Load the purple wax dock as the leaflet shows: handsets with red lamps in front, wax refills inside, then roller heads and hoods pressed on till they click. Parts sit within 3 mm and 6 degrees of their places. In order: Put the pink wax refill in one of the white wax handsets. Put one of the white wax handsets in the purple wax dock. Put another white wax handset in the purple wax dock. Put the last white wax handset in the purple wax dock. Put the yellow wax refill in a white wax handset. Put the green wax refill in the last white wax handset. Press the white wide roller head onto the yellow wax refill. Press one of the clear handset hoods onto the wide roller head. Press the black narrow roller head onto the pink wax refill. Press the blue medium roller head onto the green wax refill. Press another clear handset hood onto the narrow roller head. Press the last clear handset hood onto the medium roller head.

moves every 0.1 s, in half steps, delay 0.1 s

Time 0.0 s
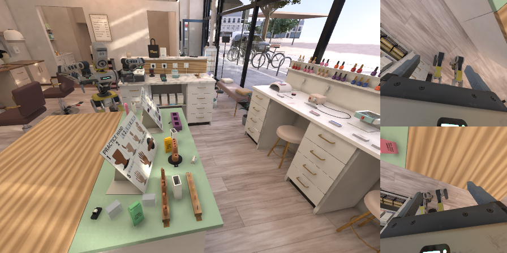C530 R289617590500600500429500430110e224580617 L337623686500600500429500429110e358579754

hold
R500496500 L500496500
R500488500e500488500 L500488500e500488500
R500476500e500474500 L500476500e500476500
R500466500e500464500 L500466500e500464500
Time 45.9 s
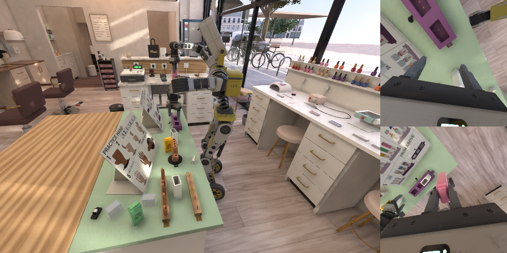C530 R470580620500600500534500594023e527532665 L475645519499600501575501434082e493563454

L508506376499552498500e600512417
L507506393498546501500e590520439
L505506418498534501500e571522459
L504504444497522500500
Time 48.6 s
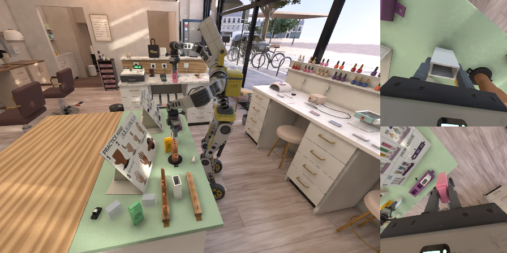C530 R470580620500600500534500594023e527532665 L477658485500600499546500411058e516570435

L500448516501478502500
L501430526500460500500
L500434540500440500500
L501450550500426500500e471478515
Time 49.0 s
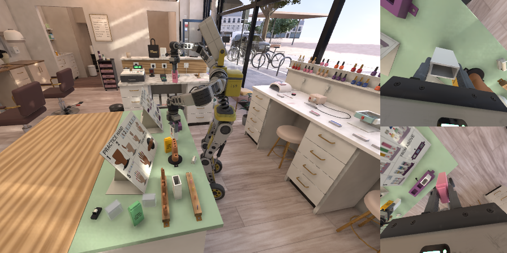C530 R470580620500600500534500594023e527532665 L477648488499600500560500420058e518568434

L502472554502416499500e459484526
L502490557502412499500e453492531
L502498557500412500500e453494531
L502498557500412500500
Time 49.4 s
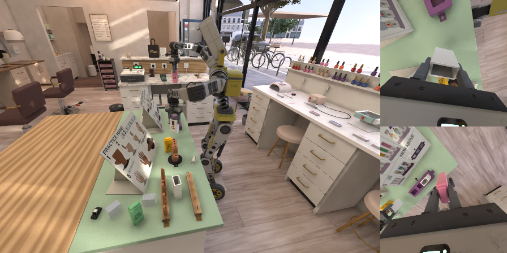C530 R470581620500600500534500594023e527532665 L477641499500600500595500468058e510565438

L502500557500412500500
L502500557500410500500
L502500557501410502500e459502538
L502500557503410500500e460498543
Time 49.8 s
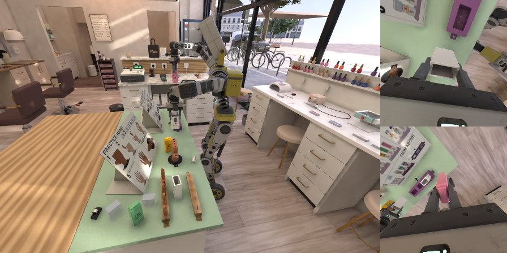C530 R470580620500600500534500594023e527531665 L478641511500600499595500532058e500565447

L502500557503412500500
L502498557500412500500
L502498557500412500500
L501500555500412500500
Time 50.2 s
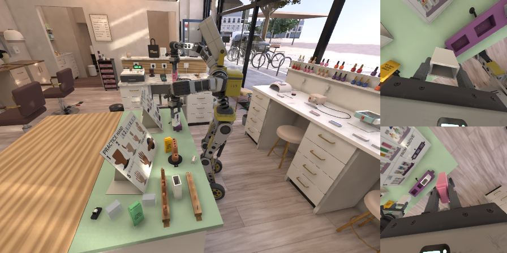C530 R470580620500600500534500594023e527531665 L478641524500600500556500583058e491566456

L502502551501418502500e471500546
L501502547501426502500
L500506537501444502500
L500512524502462499500
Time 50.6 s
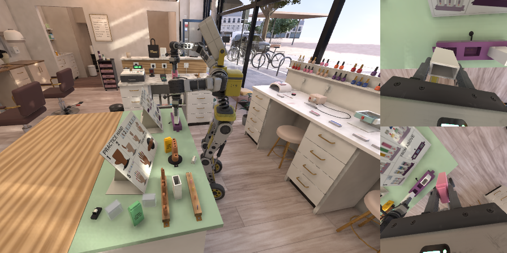C530 R470580620500600500534500594023e527531665 L478642536499600500494500600058e484567468

L502512511500480500500
L501508504500492500500
L500504500
L500502500
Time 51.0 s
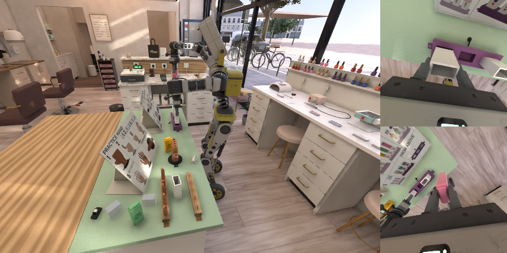C530 R470580620500600500534500594023e527531665 L479644538500600500481500598058e483569469

hold
hold
hold
L500504500
L500510500
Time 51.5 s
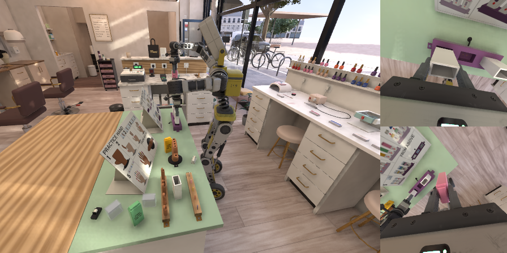C530 R470580620500600500534500594023e527531665 L479644538500600500481500598058e483569469

L501514502
L501512502
L500510500
L499512498
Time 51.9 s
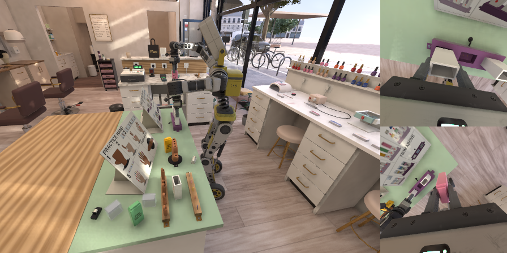C530 R470580620500600500534500594023e527531665 L479647538500600500481500598058e483571470

L500514500
L502512499
L500506500
L500502500
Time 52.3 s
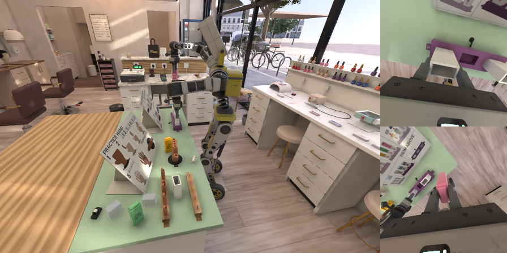C530 R470580620500600500534500594023e527531665 L479650538500600500481500598058e483572470

L500500500
hold
L500500500
L500508500
L500516500
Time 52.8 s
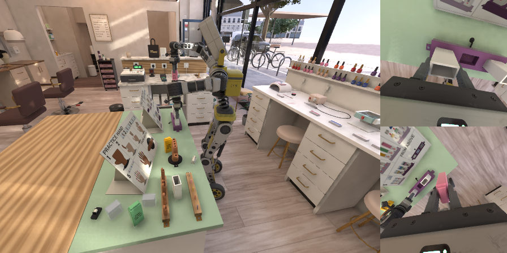C530 R470580620500600500534500594023e527531665 L479650538500600500481500598058e483572470

L500518500
L500516500
L500510500
L500506500
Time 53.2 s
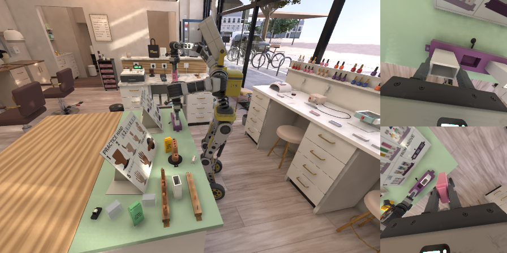C530 R470580620500600500534500594023e527531665 L479654538500600500481500598058e483574471

hold
hold
L500504500500498500512
hold
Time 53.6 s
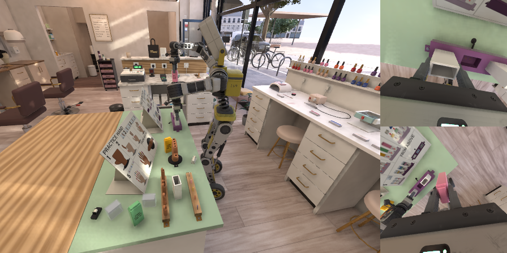C530 R470580620500600500534500594023e527531665 L479654538500600500481500598059e483575471

hold
hold
L502490499
L502474499
L500454497e502468490
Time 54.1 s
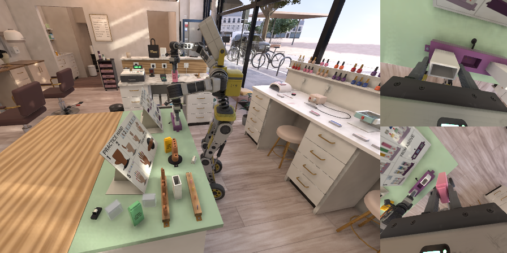C530 R470580620500600500534500594023e527531665 L479653538500600500480500598070e483574470

L499434493500498500500
L502440475500494500476
L503464449500486500500
L505486418500476500500
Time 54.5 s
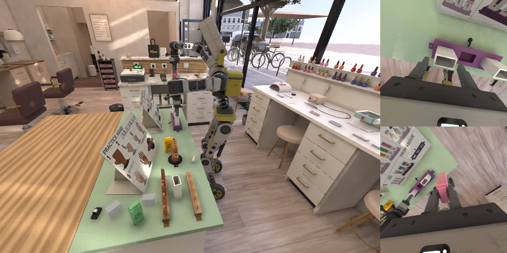C530 R470580620500600500534500594023e527531665 L479642535500600500477500597055e486567463

L509496389500468500500
L510500369500462500500
L509500362499460498500e613498395
L509500359499460498500
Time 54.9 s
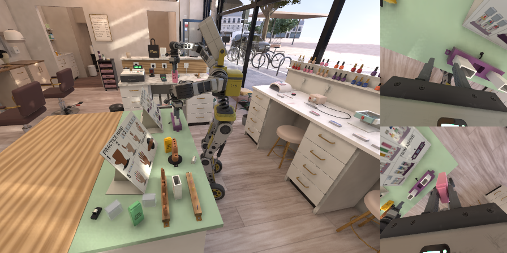C530 R470580620500600500534500594023e527531665 L480641510499600501454499589046e506567441

L510500360500460500500
L509502359498458501500
L509500359497458500500
L509500359499460498500
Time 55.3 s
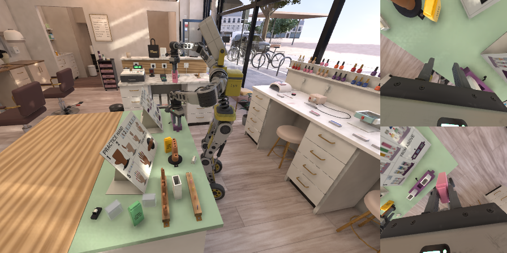C530 R470580620500600500534500594023e527531665 L482641484499600501432499574046e528569430

L509500359499460498500e601516488
L509500356499458498500e585518494
L508500357498458501500e567514500
L509500359498460501500e548512503
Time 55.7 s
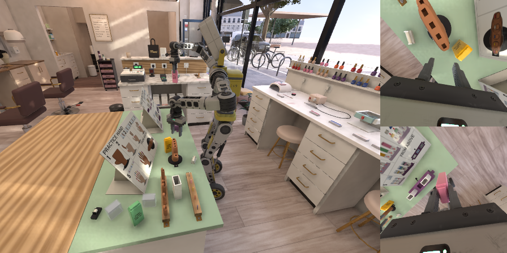C530 R470580620500600500534500594023e527532665 L484640454500600501413500550046e550573426

L509500359497460500500
L508500357499460498500
L508502357500458500500
L506504359498458501500
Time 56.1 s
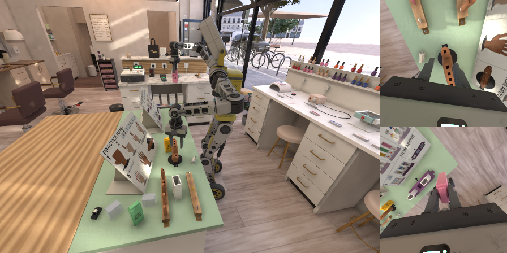C530 R470580620500600500534500594023e527531665 L487641423500600501402500522046e558574427

L506508359497460500500
L504512366497462500500
L504518377498464501500
L502520397498470501500
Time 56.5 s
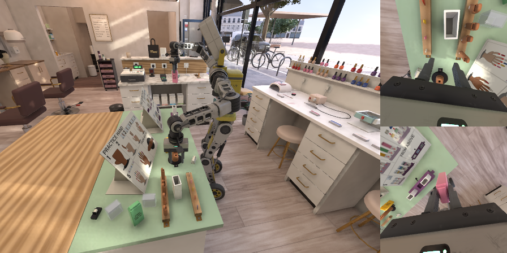C530 R470580620500600500534500594023e527531665 L489642394500600501400500492046e551572426

L502518424497478500500
L499512450497486500500
L496508474
hold
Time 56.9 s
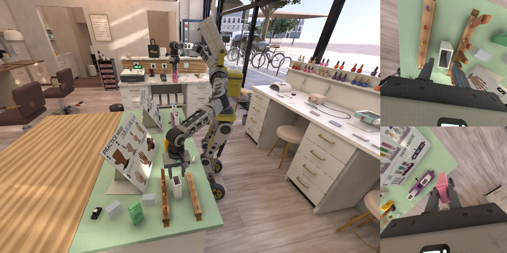C530 R470580620500600500534500594023e527531665 L490646376499600501403500474046e536572428

L497502500
hold
hold
hold
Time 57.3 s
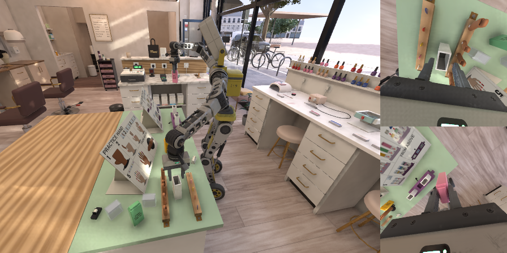C530 R470580620500600500534500594023e527531665 L490646376500600500403500474046e536572428

hold
L500510503500498500500
L500520506500496500500
L500532506500496500500
L500540503
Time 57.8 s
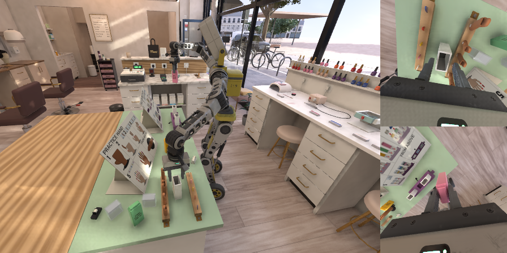C530 R470580620500600500534500594023e527531665 L490649376499600500404500473046e535572428

L500540500500498500500
L500534500
L500524500
L500512500500500500460
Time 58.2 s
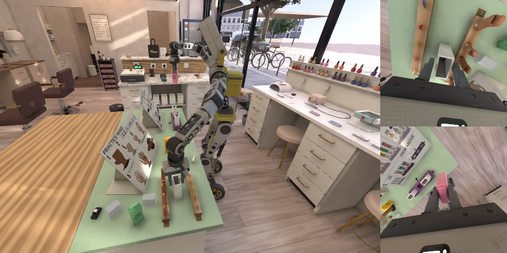C530 R470580620500600500534500594023e527531665 L489656377500600500404500471046e531574429

L498504501500500500460
L500502500500500500467
hold
L500498500
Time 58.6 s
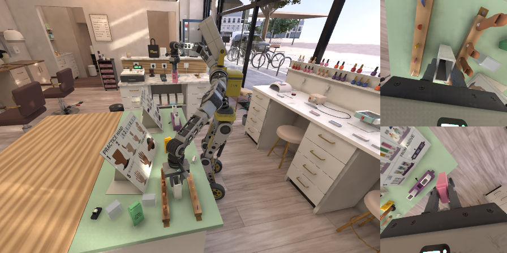C530 R470580620500600500534500594023e527531665 L490658377499600500404499471034e530575429

L500484500
L500462500
L500428506500502500500
L499398514500508500500
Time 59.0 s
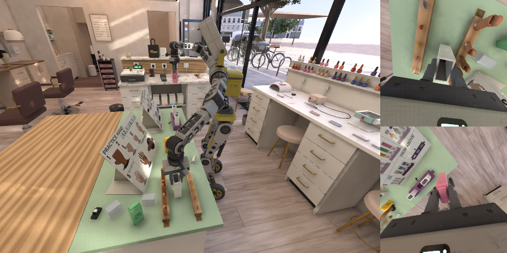C530 R470580620500600500534500594023e527531665 L489650377500600500404500472034e536572428

L496382538500520500500
L496380565500532500500
L494398593500546500500
L492424619502560499500
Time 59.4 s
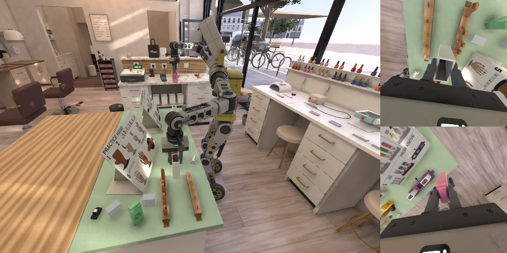C530 R470580620500600500534500594023e527531665 L489628387499600499401499489034e548572426

L490460634502568499500
L488486641502572499500
L489498645502572499500e513508502
L489500645502572499500
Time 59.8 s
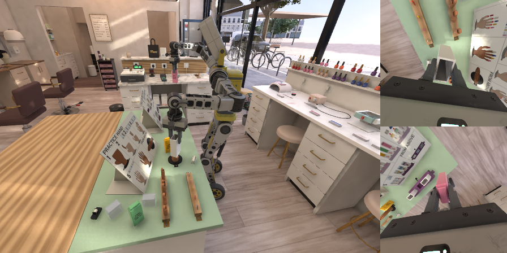C530 R470580620500600500534500594023e527531665 L486621415499600499407500537034e557572426

L489502645503572497500
L489504645503574497500
L489502645503574497500
L489502645503572497500
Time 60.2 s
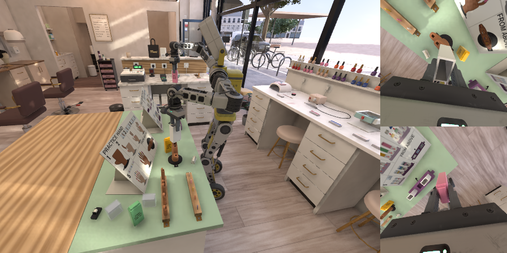C530 R470580620500600500534500594023e527531665 L484621444499600499439501579034e555572426

L491502644502572499500
L491502644502574499500
L491502644502574499500
L489502645503572497500e380480533
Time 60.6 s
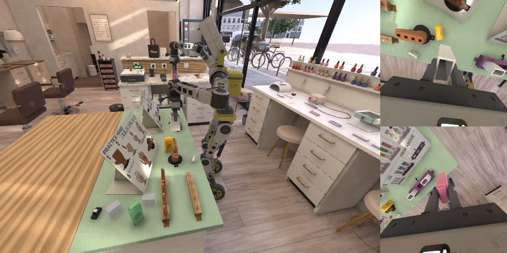C530 R470580620500600500534500594023e527531665 L481621474499600499487501599034e539569427

L491502644503572497500e372476551
L491500644502572499500e371472565
L491500644502572499500
L491500644502572499500
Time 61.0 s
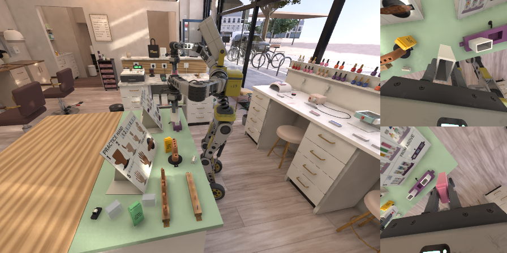C530 R470580620500600500534500594023e527532665 L479621504499600499539501592034e512564437

L492502643502572499500
L491502641502572499500
L491502641502570499500e419494629
L491500638502568499500e436492631
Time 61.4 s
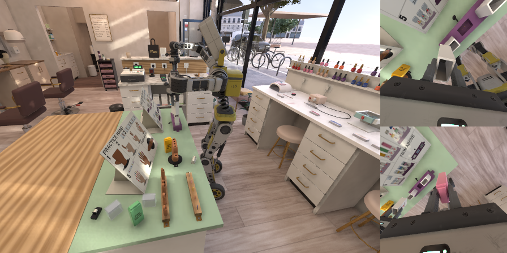C530 R470580620500600500534500594023e527532665 L476621534500600500580501560034e489562460

L494502620500560500500
L494506596500548500500
L496520562502532499500
L499538535502518499500
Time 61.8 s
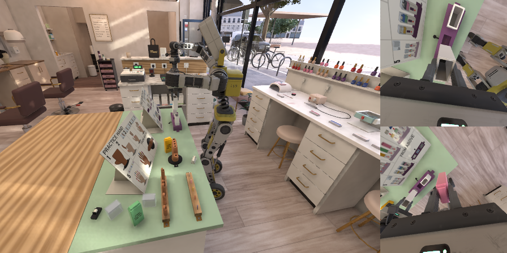C530 R470580620500600500534500594023e527532665 L474622558500600499597501523034e478562487

L499560514502508499500
L500574506
L500576500
L502568499
